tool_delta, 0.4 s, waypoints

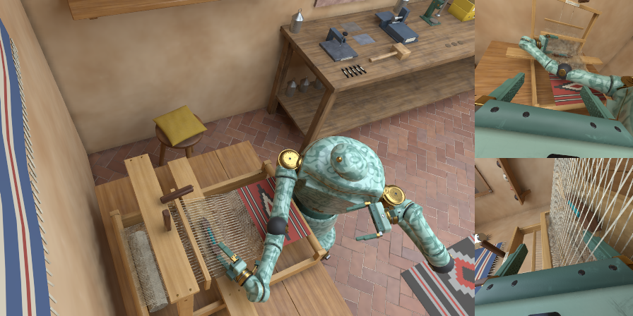R 77 1290 467, -69 7 72, 2 100 -7, 110. L 584 1129 543, -92 38 -11, -14 -4 99, 110. Camera 1537, 9 81 59, 99 -11 0

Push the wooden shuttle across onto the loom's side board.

R498511505498499501501 L500500500
